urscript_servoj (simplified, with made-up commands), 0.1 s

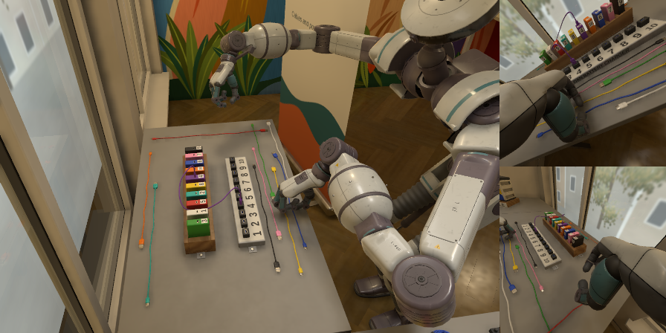R joints 84 73 -47 98 111 -64 -14, 693 -387 145, -19 33 -92, 81 58 4, 10, tips 24 37 133, 26 80 135, 9 54 93. L joints 92 48 -82 140 28 -97 89, 540 86 9, 1 0 -100, -100 -6 -1, 5, tips 24 -41 134, 27 -77 136, 8 -54 93. Torso joints 369. Base. Camera 811 942 880, -12 -78 -61, -99 15 0
right: servoj([1.4581, 1.2778, -0.8234, 1.7097, 1.9420, -1.1144, -0.2396])
right: rq_move(234)
right: set_thumb([0.024, 0.037, 0.133])
right: set_index([0.026, 0.080, 0.135])
right: set_middle([0.009, 0.054, 0.093])
left: servoj([1.6043, 0.8306, -1.4356, 2.4454, 0.4960, -1.6852, 1.5618])
left: rq_move(245)
left: set_thumb([0.024, -0.041, 0.134])
left: set_index([0.027, -0.077, 0.136])
left: set_middle([0.008, -0.054, 0.093])
set_torso([0.369])
set_base([0.000, 0.000, 0.0000])

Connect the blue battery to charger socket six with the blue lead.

right: set_index([0.026, 0.079, 0.135])
left: servoj([1.6021, 0.8283, -1.4408, 2.4412, 0.4880, -1.6888, 1.5580])
left: set_thumb([0.024, -0.040, 0.134])
left: set_middle([0.009, -0.054, 0.093])
set_base([0.000, 0.000, -0.0001])
